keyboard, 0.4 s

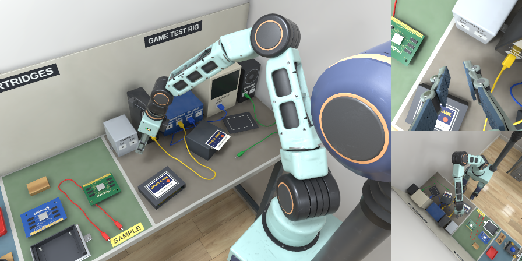R -169 841 704, -33 94 6, 19 0 98, 28. Base. Camera 965, 2 73 68, 100 -3 0

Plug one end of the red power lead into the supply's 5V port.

> a22 s51 q28
